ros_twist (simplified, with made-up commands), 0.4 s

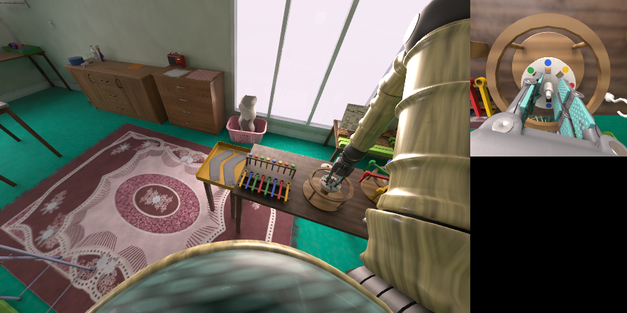R 563 -617 149, 1 -1 -100, -72 -70 0, 30. Base. Head -8 46. Camera 131 -13 870, 69 -9 -72, -14 -99 0

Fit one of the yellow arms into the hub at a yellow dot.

twist: {linear: {x: 0.001, y: 0.082, z: 0.111}, angular: {x: 0.01, y: -0.01, z: 0.12}}
gripper: {position: 0.027}
cmd_vel: {linear: {x: 0.000, y: 0.000}, angular: {z: 0.000}}
head: {pan: 0.00, tilt: 0.00}
